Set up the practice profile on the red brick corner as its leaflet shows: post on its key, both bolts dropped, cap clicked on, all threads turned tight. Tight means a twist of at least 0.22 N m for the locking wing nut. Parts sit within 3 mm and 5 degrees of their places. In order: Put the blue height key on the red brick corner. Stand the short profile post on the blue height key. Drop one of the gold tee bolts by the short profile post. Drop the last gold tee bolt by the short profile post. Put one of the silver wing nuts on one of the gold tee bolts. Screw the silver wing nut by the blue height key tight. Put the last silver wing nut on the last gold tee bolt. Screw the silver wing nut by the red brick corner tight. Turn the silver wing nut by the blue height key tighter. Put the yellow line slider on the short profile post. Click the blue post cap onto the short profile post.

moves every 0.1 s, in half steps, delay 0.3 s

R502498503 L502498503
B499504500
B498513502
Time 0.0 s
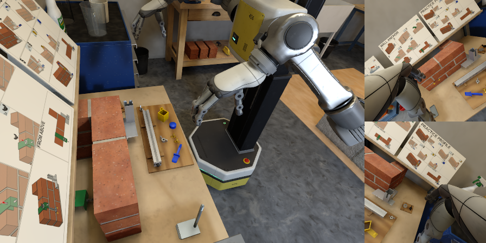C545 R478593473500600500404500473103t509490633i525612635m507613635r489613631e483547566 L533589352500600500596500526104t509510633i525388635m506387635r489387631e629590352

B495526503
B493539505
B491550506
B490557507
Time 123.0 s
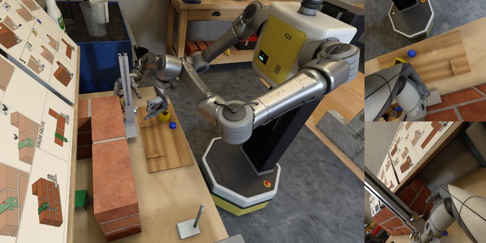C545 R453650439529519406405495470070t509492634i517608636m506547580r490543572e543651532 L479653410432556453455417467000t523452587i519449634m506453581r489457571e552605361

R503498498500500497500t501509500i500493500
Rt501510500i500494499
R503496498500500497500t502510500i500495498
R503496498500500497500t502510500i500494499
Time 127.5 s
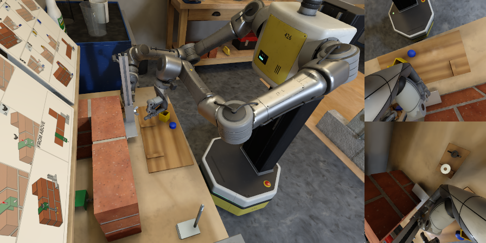C545 R456650432524499403485599495010t515532634i518568635m507548575r490543566e525635527 L479653410432556453455417467000t523452587i519449634m506453581r489457571e552605361

R504494499513506465500t500504499i499499499m500500501r499501501
R503496500511504471500t500503499i499499500m500499503r499500502
R502496499506502482500r500500503
Rt500504499i499497499m500500502
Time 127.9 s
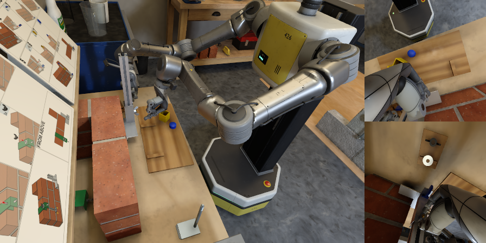C545 R456650432518503402521598506010t515531634i517568635m507548572r490544564e521630523 L479653410432556453455417467000t523452587i519449634m506453581r489457571e552605361

hold
Ri499498499
R503496500502500496500t501506499i500496500
R503496500505502483500t501508498i500494499m500500499r500500499
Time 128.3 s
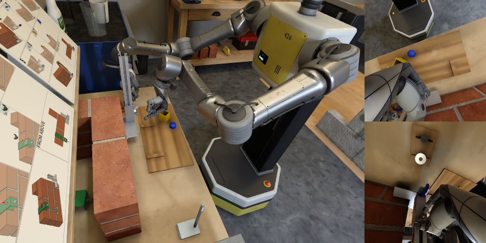C545 R456650432516506401533594511011t515531634i517569635m507547575r489544567e519627521 L479653410432556453455417467000t523452587i519449634m506453581r489457571e552605361

R504496499509504473500t501508498m500500497r500501497
R504496499508504478500t501506499i500496499
Rt500504499i499497499
Ri499498499m500500501r500499501
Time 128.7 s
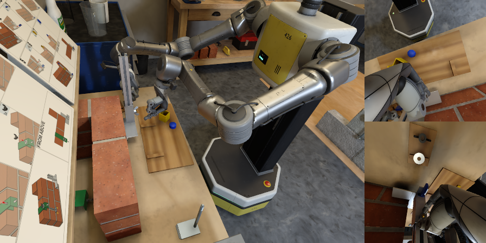C545 R456650432516507402542590513010t515531634i518568635m507547574r489545566e517626520 L479653410432556453455417467000t523452587i519449634m506453581r489457571e552605361

R502496499500500497500t500503499i499499499m500500502r500499502
Ri499499500m500500503r500499503
Rt500504499
Rt501508499i500494499
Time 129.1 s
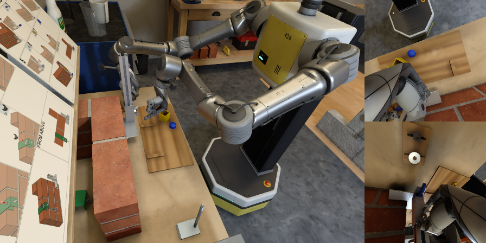C545 R456650432515509402545588515011t515531634i518569635m507547574r489544565e517625519 L479653410432556453455417467000t523452587i519449634m506453581r489457571e552605361

R503498500503502490500t501508498m500500498r500501498
R503498500508504484500t500506499i499495499m500500497
R503498498506504485500t500504499i499497499m500500498
Ri499498499m500500501
R502496499500500497500t500503499i499499499r500499501
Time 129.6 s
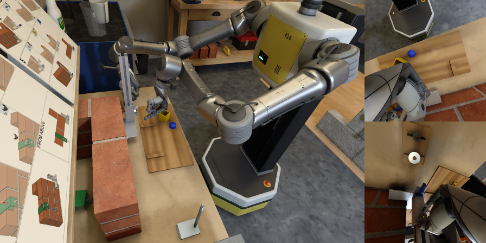C545 R456650432515509402547587515010t515532634i518568636m507547575r489544567e516624519 L479653410432556453455417467000t523452587i519449634m506453581r489457571e552605361

Ri499499500m500500502r500499502
Ri499499500m500500502r500499502
Rt500505499i499496499
R503498500504502492500
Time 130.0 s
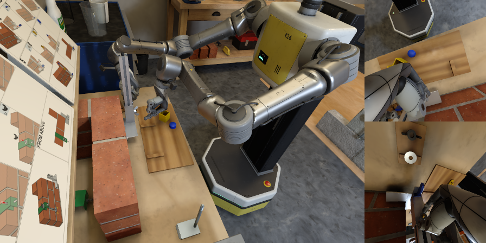C545 R456650432515511402552584517011t515531634i518569635m507547574r489544566e515623517 L479653410432556453455417467000t523452587i519449634m506453581r489457571e552605361

R504496499505502486500t500504499i499497499m500500499
R504496499504502489500
Rm499500500
Rm500500501
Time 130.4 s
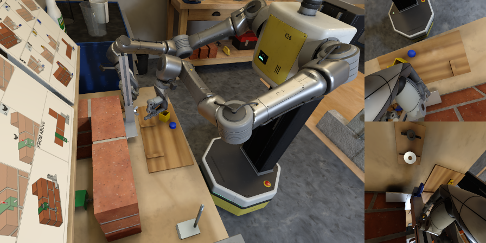C545 R456650432514512402554582518010t515531634i517568635m507547576r489544567e515623517 L479653410432556453455417467000t523452587i519449634m506453581r489457571e552605361

Rt500505499m500501500r500501499
R503498500500500497500i499496499m500500499
R502496499503502490500
R502496499505502486500m500500499r500500499
R502496499504502489500i500497499
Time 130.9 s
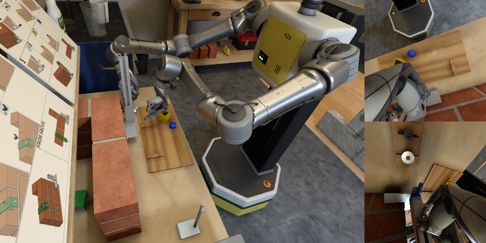C545 R456650432515513402556581519011t515531634i517568635m507548575r489544567e515622516 L479653410432556453455417467000t523452587i519449634m506453581r489457571e552605361

hold
Ri499497499
Rt501506499i499496499
Rt501508499i499494499m500500499r500500499
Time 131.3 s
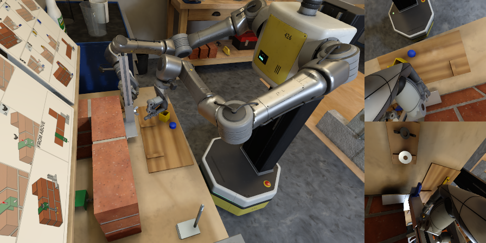C545 R456650432514514402561577520011t515531634i518569635m507548574r489544566e514620515 L479653410432556453455417467000t523452587i519449634m506453581r489457571e552605361

R503498500505502491500t501508498m500500498r500501498
R503496500508502484500i499495499m500500498
R502496499506502485500t501506499i499496499
Rt500505499i498497499m500500501r500499501
Rt500504499i498498499m500500502r500499502
R502498499m500500503r500499503
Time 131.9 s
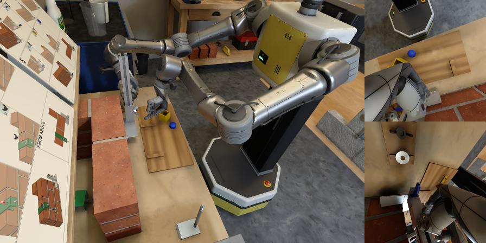C545 R456650432515516402565573522011t515530634i519569636m507548572r489545564e513619513 L479653410432556453455417467000t523452587i519449634m506453581r489457571e552605361

R503498500500502500500t500503499i498499499 L501498504504502502500
R501500504494502522500t500499500i499503500m500500503r500500502 L498500530516510518500
R498500514488500543500t499492500i498511500m500499504r500499503 L493502559533520535500
R491500537491498540500t498486500i498515500m500500502r500499504 L490502571540524545500
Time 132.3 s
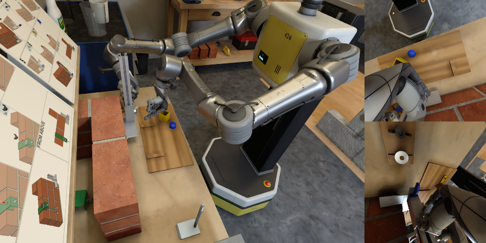C545 R456650432515516402565573521012t515530634i519569635m507548575r489544566e513619513 L479653411432556453455417467000t523452587i519449634m506453581r489457571e552605361

R485498555498492530500i498512500m500500502 L486500564538524542500
R483498546509478534500i499506500m500500502 L491500540524516527500
R485500527517466545500
R489498511522458554500t500499500
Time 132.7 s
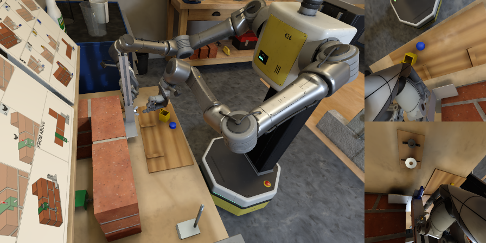C545 R454650437512513402545588517028t514520634i517582635m507547578r490543570e517625521 L476653423415546473470417454000t523452587i519449634m506453581r489457571e557611357

R490498510525458554500 L503498498501502502500
R490494510525458554500
R492496509523458553500
R492496509522458554500
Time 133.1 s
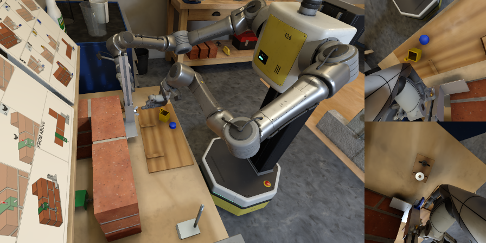C545 R451651443531533411503593536033t513516634i516585635m507547580r489543571e513618524 L474653426411540481474418449000t523452587i519449634m506453581r489457571e560616356

R495498509523458556500
R495500509523460556500
R496500511522460554500
R497500510522458554500
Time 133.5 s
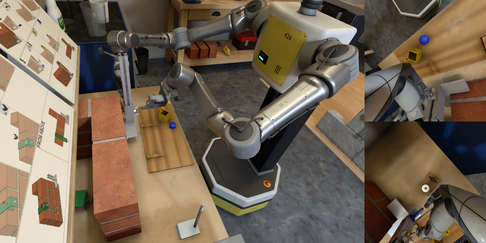C545 R449652446537559429457579543033t513516634i516585635m507547580r489543571e512615526 L474653426410540481474418449000t523452587i519449634m506453581r489457571e560616355

R497498510521460550500
R500498503513474533500
hold
hold
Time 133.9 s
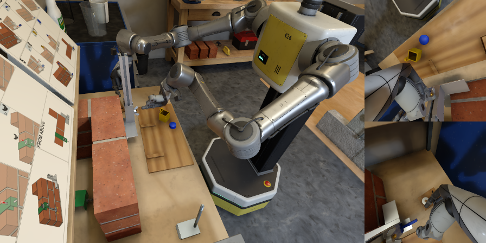C545 R447653449529581449420549534033t513516634i516585635m507547580r489543571e513615532 L474653426410540481474418449000t523452587i519449634m506453581r489457571e560616355

hold
R503498500 L494502492
L483506485501498502500
L472506481
L470500488
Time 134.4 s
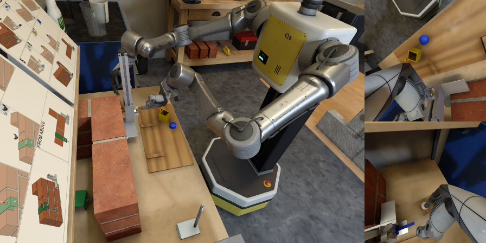C545 R447653449526584452416544531033t513516634i516585635m507547580r489543571e514615533 L474653426410540481474418449000t523452587i519449634m506453581r489457571e560616355

L475492507
L485490527
L491498535
L492510532
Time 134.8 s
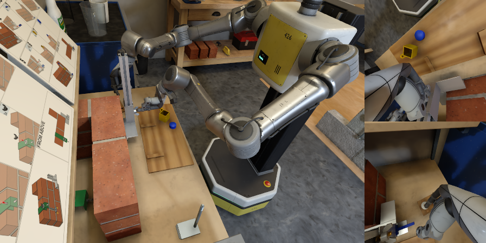C545 R447653450526584452416544532033t513516634i516585635m507547580r489543571e514615534 L469654423410540480475418449000t523452587i519449634m506453581r489457571e560615356

L495524526i499498501
L498534517i499496501
L503538500
L504538489i498492503
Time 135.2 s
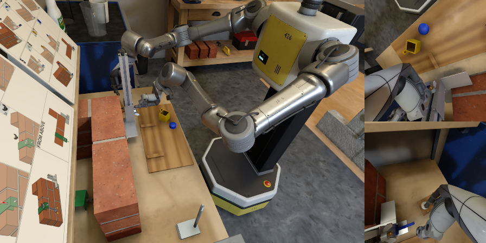C545 R447653449526584452416544532033t513516634i516585635m507547580r489543571e514615533 L466655430410540480475418449000t523452587i520452633m506453581r489457571e556616362

L506526488i498490504
L505514491i497488505
L512500499i497487505
L522492506i497487505
